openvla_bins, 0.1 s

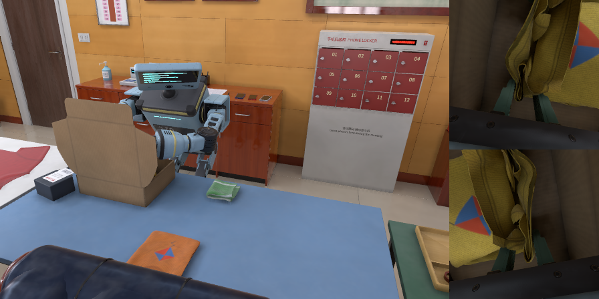R -523 139 1448, 19 91 36, -32 41 -85, 28. L -394 160 1409, -21 86 47, 32 -40 86, 31. Base. Camera 1536, 1 -91 -41

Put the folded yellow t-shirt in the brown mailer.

127 127 124 121 127 130 117 127 126 124 121 127 130 116 128 128 128
